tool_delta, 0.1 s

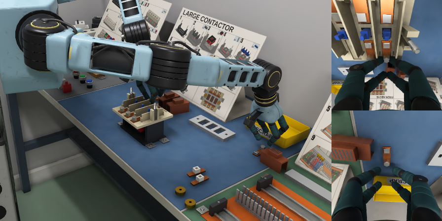R 311 634 1063, 22 95 22, -70 0 71, 22, tips 19 -19 131, 19 19 131, -19 18 131, -19 -19 131. L -21 585 1209, 23 96 17, -60 0 80, 8, tips 19 12 131, 19 -13 131, -19 -6 129, -19 7 129. Base. Camera 681, 1 47 88, 100 -3 0

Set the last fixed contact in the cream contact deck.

R506500519500500501501t500500500i500500500m500500500r500500500 L500500500500500500492t500495498i500509497m500503499r500497499 B500500500
